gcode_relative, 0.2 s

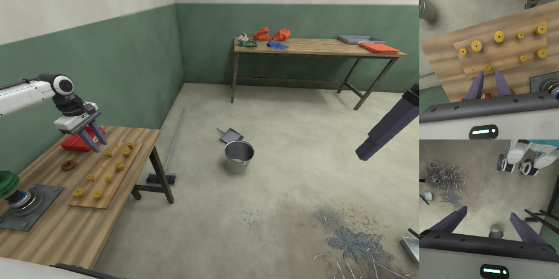R 400 -300 325, 0 0 -100, 0 100 0, 128. L 484 544 87, 0 0 -100, -100 0 0, 32. Base. Camera 150 17 546, 70 15 -70, 21 -98 0

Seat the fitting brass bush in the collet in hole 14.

T2 G91 G1 X0.4 Y-1.9 Z-3.0
